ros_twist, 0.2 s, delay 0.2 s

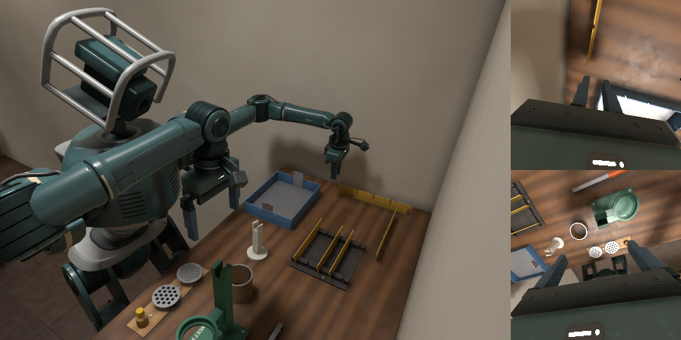R 352 -19 307, 0 0 -100, 0 -100 0, 110. L 340 620 99, -2 12 -99, 9 -99 -12, 24. Base. Camera 739 -400 741, -51 69 -51, 80 60 1

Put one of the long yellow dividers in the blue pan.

right_twist: {linear: {x: 0.000, y: 0.000, z: 0.000}, angular: {x: 0.00, y: 0.00, z: 0.00}}
right_gripper: {position: 0.110}
left_twist: {linear: {x: 0.216, y: 0.056, z: -0.003}, angular: {x: 0.22, y: 0.04, z: 0.01}}
left_gripper: {position: 0.024}
cmd_vel: {linear: {x: 0.000, y: 0.000}, angular: {z: 0.00}}
